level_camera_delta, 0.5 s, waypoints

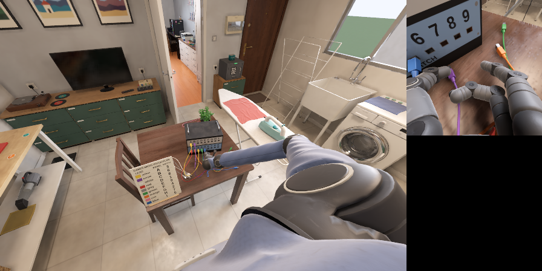R 97 969 753, 27 63 73, 88 15 -45, 37, tips 0 -61 168, 15 22 178, -15 -25 119. Base. Camera 1737, 0 69 72, 100 0 0

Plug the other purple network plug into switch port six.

R509500498500500498489t500508503i500500500m500500500 B500500500
